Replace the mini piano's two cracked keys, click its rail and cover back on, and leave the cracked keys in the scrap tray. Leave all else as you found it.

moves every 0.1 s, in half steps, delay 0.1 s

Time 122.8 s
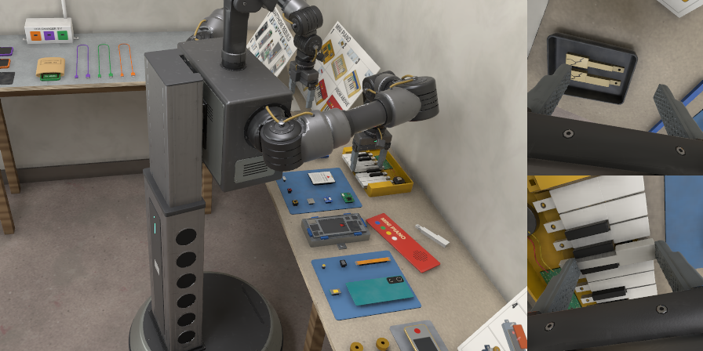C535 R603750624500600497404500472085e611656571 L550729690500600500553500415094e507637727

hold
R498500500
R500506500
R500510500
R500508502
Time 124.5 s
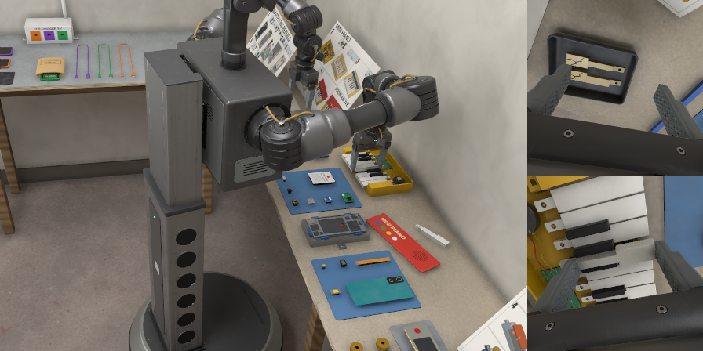C535 R603750624500600498404500472085e611656571 L550729690500600500553500415094e507637727

hold
hold
R500500496
R500494496
R500492500
R498494504
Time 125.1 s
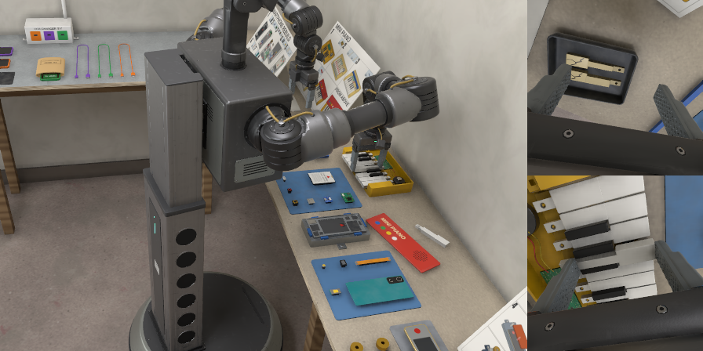C535 R604750624500600498404500472085e611656570 L550729690500600500553500415094e507637727

hold
R498504504
R498508504
R498510504
R498508504
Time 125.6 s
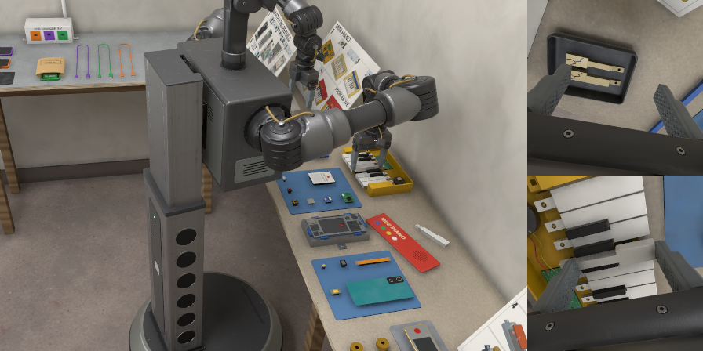C535 R604750624501600497404500472085e611656571 L550729690500600500553500415094e507637727

hold
hold
R498500504
R498494504
R500494500
R500494494
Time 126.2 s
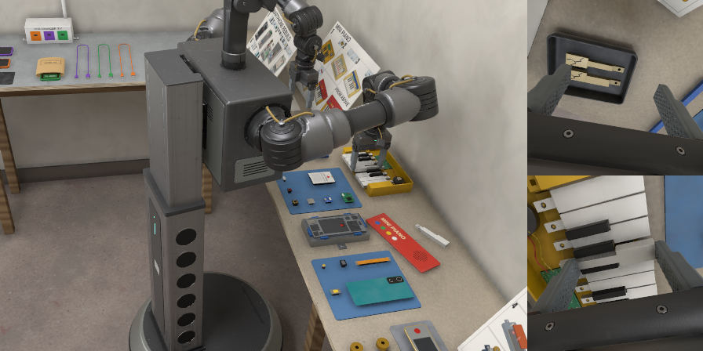C535 R603750624500600497404500472085e611656571 L550729690500600500553500415094e507637727

R500498492
R502502494
R502508496
R502512498
hold
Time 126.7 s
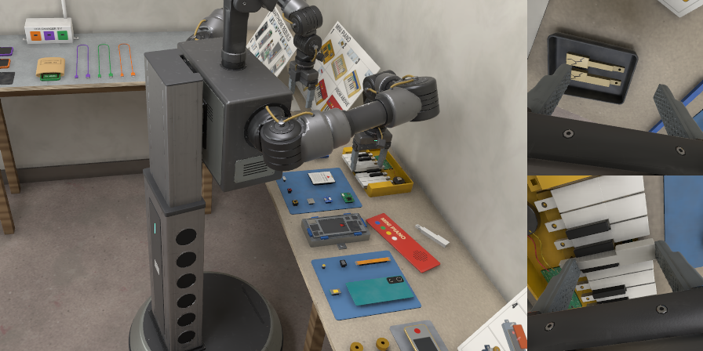C535 R604750624500600498404500472085e611656570 L550729690500600500553500415094e507637727

R500506496
hold
hold
R500498496
R500494496
R498494498
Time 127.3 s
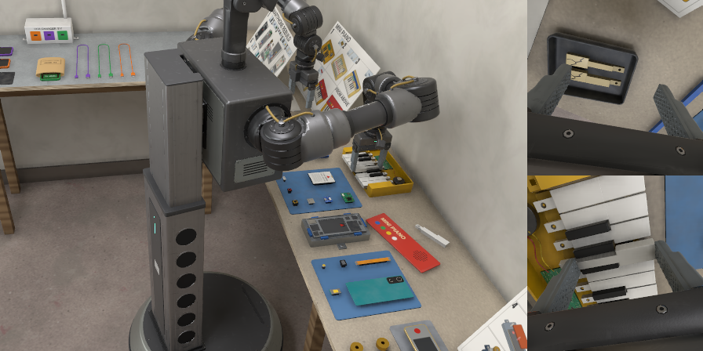C535 R604750624501600498404500472085e611656570 L550729690500600500553500415094e507637727

R496496502
hold
R498502502
R500506500
R500510500
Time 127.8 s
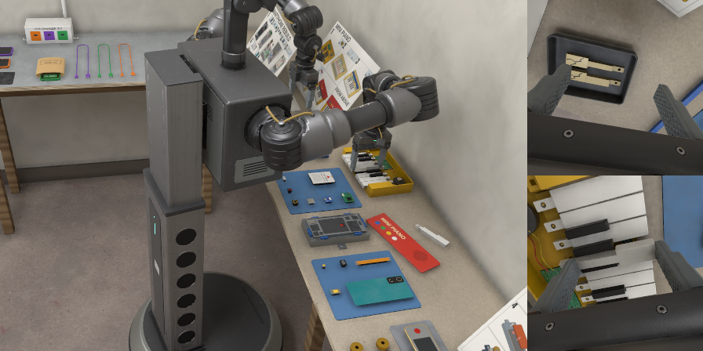C535 R603750624500600497404500472085e611656571 L550729690500600500553500415094e507637727

hold
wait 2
R498500502
R500494502
R502494502
R504494502
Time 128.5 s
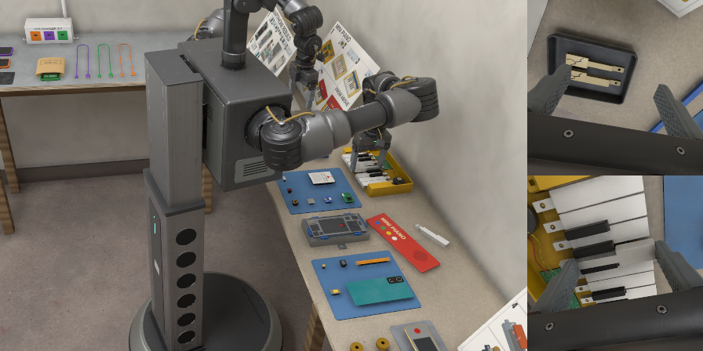C535 R603750624501600497404500472085e611656571 L550729690500600500553500415094e507637727

hold
R502502500
R502508500
R500510500
R500508500
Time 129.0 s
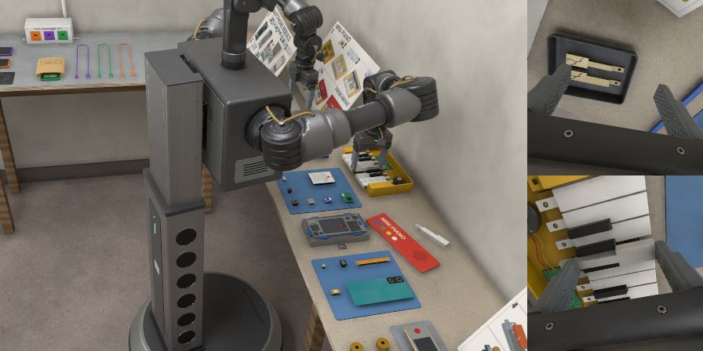C535 R604750624500600497404500472085e611656571 L550729690500600500553500415094e507637727

hold
hold
hold
R500498500
R500494500
R496492500
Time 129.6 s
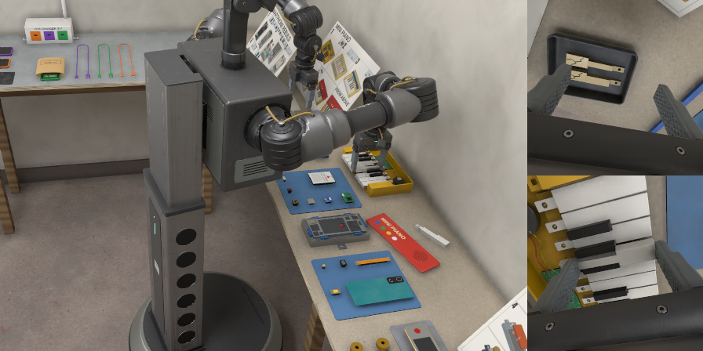C535 R604750624500600497404500472085e611657571 L550729690500600500553500415094e507637727

R494492500
R494498500
hold
R500508500
R500510502
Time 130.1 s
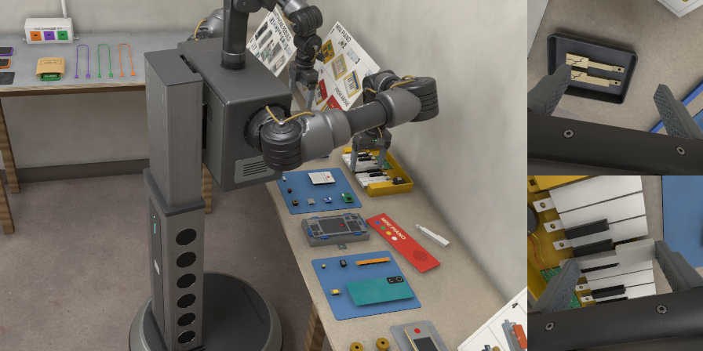C535 R603750624500600497404500472085e611656571 L550729690500600500553500415094e507637727

hold
R498506502
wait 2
R498500502
R498494500
R500492498
